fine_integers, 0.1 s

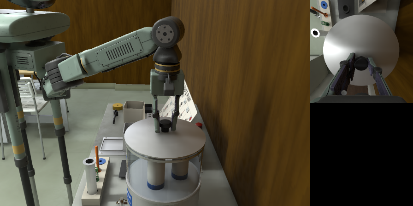R 778 -278 330, 0 0 -100, 95 30 0, 32. Base. Camera 930 -914 670, -25 88 -39, 96 28 2
77762,-27808,33040,18500,25344,-20,3175,0,0,0

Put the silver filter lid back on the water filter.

77776,-27788,32487,18502,25353,1,2385,-5,-9,1
